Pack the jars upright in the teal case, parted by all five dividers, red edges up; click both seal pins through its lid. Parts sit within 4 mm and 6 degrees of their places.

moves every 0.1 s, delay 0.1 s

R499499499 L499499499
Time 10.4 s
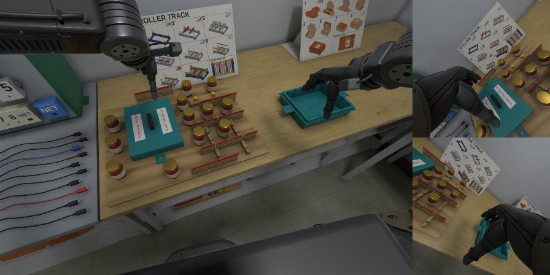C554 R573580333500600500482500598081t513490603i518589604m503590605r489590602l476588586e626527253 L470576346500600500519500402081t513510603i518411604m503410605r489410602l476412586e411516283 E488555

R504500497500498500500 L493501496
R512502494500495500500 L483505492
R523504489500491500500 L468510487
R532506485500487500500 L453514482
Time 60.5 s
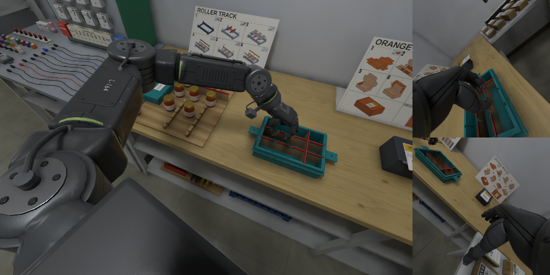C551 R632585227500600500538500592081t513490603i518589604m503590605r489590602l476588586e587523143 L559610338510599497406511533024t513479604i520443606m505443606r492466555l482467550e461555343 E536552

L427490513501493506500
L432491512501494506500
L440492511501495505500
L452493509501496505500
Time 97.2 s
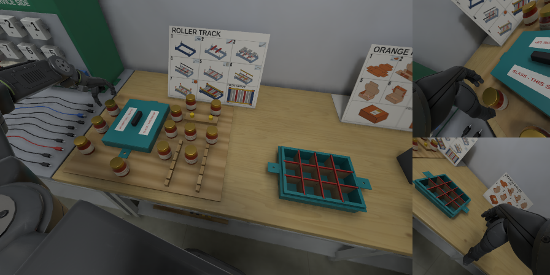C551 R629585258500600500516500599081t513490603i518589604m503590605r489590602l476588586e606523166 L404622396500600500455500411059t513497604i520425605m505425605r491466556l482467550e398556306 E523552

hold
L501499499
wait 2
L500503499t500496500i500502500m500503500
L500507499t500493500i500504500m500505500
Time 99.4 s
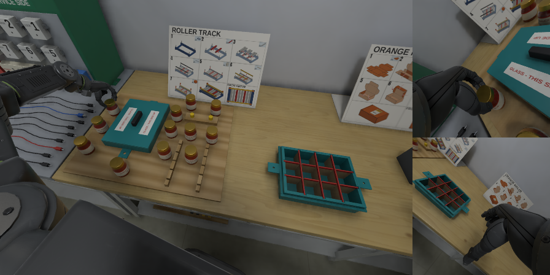C551 R629585258500600500516500599081t513490603i518589604m503590605r489590602l476588586e606523165 L404625396500600500455500411035t513484604i520437605m505437605r492466553l483467548e399557307 E523552

L518442489500501500500t501484497i499508499m500508498r500500498l500500498
L535450481500503500500t502482496i499509498m500509497r500500498l500500498
L551467472500504501500t502480495i498510498m500510497r500500498
L562481467500505500500t502478495i498512498m500512497r500500498l500500498
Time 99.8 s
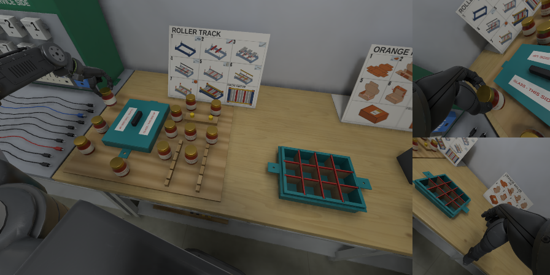C551 R629585258500600500516500599081t513490603i518589604m503590605r489590602l476588586e606523166 L408609394500600500454500411034t513484604i520437605m505437605r492466551l482467545e394552302 E523552

L568491464500506500500r500499498
L571496462500507499500l500499499
L572499461500507499500
L573500461500507499500
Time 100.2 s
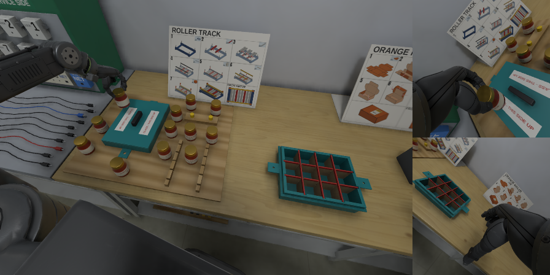C551 R629585258500600500516500599081t513490603i518589604m503590605r489590602l476588586e606523166 L427605384499600500449500414034t513484605i520438606m505438605r492466548l482467544e390551295 E523552

L573500461500507499500r500499499l500499499
L573499461500507499500
L573500461499507499500
Re500501500 L573500461499507499500e512498519
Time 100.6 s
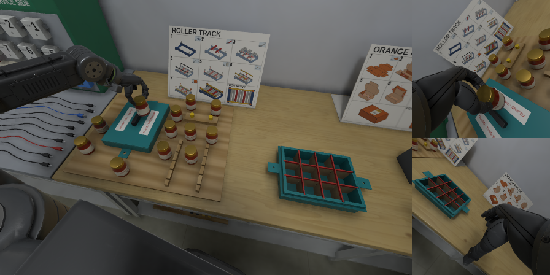C551 R629585258500600500516500599081t513490603i518589604m503590605r489590602l476588586e606523166 L449605373499600501443500418034t513484605i520438606m505438605r492465548l482465543e390551295 E523552

L572499461499507499500e516497524
L571499461500507500500e520496529
L571499461500506500500e525496533
L571499461500506500500e530496537
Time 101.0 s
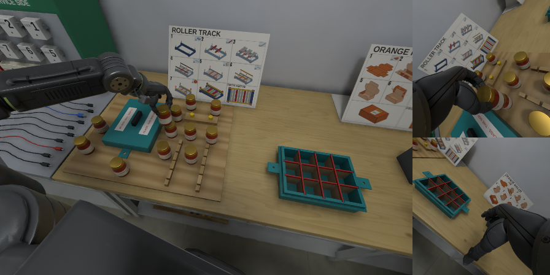C551 R629585258500600500516500599081t513490603i518589604m503590605r489590602l476588586e606523166 L471605361500600500438500422034t513484605i520438606m505438605r492465547l482465543e394551302 E523552

L571499462500506499500e536496539
L571499462500507499500e543496541
L571499462500507499500
L571499462500507499500
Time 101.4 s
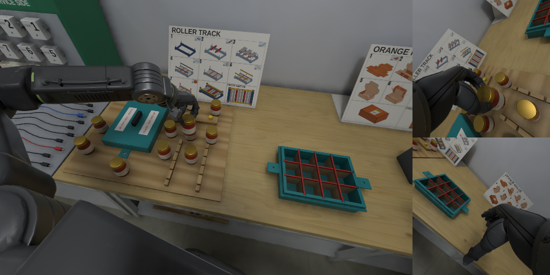C551 R629585258500600500516500599081t513490603i518589604m503590605r489590602l476588586e606523166 L492605349499600500433500426034t513484605i520438606m505438605r492465547l482465543e404550313 E523552

L570499462499507499500
L570499461499506499500e566500536
L570499461499506500500e572500532
L571498462500506500500e574499528
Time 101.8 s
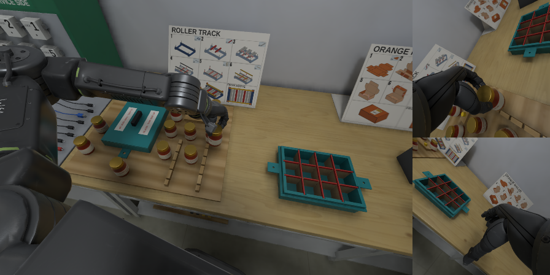C551 R629585258500600500516500599081t513490603i518589604m503590605r489590602l476588586e605523166 L513605338499600500428499431034t513484605i520438606m505438605r492465547l482465543e421550325 E523552

L571499462500507500500e577502522
L570499462500507499500e579501514
L570499461500507499500e578502509
L570499462500507499500e578502502
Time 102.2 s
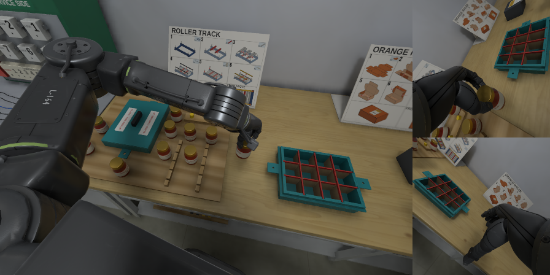C551 R629586258500600500516500599081t513490603i518589604m503590605r489590602l476588586e605523166 L535605326499600499423499436034t513484605i520438606m505438605r492465547l482465543e445550332 E523552

L570498462500506499500e579503496
L569500463500506499500e575504491
L562505466500506499500e567506487
L552512471500505499500
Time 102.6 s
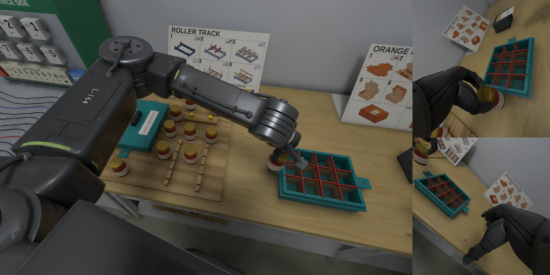C551 R629585258500600500516500599081t513490603i518589604m503590605r489590602l476588586e605523165 L556605315499600499419499441034t513484605i520438606m505438605r492465547l482465543e469550332 E523552

L536518480
L520520488500502499500
L508515495
L502509498
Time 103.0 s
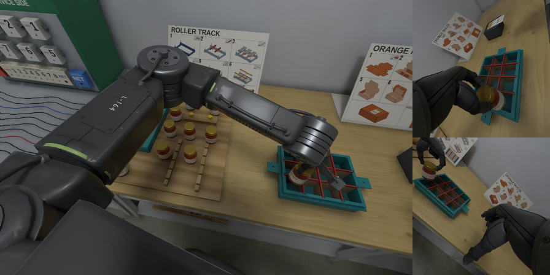C551 R629585258500600500516500599081t513490603i518589604m503590605r489590602l476588586e605523166 L570609307499600499417499445034t513484605i520438606m505438605r492465547l482465543e483553328 E523552

hold
hold
hold
hold
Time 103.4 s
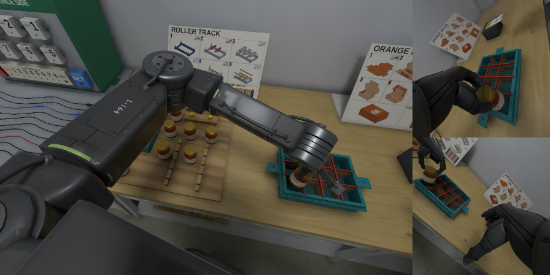C551 R629585258500600500516500599081t513490603i518589604m503590605r489590602l476588586e605523165 L571611306499600499416499445034t513484605i520438606m505438605r492465547l482465543e484555328 E523552

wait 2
L498499500
L497499501
hold
L497498500
hold
